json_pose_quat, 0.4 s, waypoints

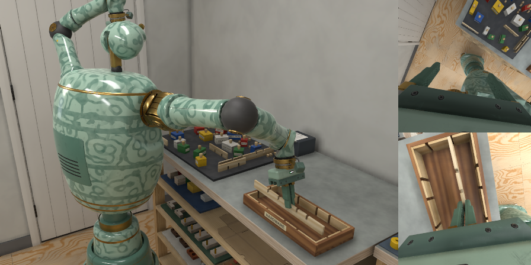R 248 -593 70, -10 -25 -96, -94 33 1, 5. L 286 240 485, 10 0 -100, 0 -100 0, 110. Base. Camera -697 -1019 680, 72 61 -34, 64 -76 -1
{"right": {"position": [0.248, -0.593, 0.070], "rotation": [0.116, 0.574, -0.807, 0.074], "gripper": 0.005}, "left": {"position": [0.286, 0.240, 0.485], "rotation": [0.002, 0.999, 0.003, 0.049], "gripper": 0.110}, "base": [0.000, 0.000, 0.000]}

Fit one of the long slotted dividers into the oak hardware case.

{"right": {"position": [0.247, -0.595, 0.068], "rotation": [0.119, 0.573, -0.807, 0.077], "gripper": 0.000}}
